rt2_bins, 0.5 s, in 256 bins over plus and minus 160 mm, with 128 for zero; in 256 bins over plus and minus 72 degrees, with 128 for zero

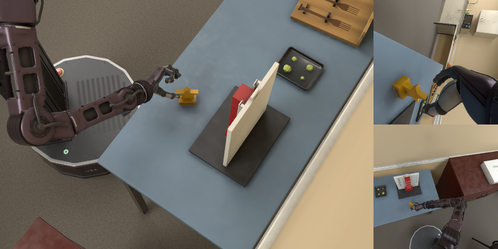R 399 -274 101, 81 -13 -57, 16 99 0, 52, tips 13 7 105, 20 71 105, 5 71 105, -8 34 56, -18 33 50. Base. Camera 354 -907 1360, 4 37 -93, 98 -18 -3

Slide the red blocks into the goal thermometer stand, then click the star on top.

0 132 127 113 128 128 128 120 128 131 128 128 124 128 128 124 128 128 128 128 128 128 128 128 128 128
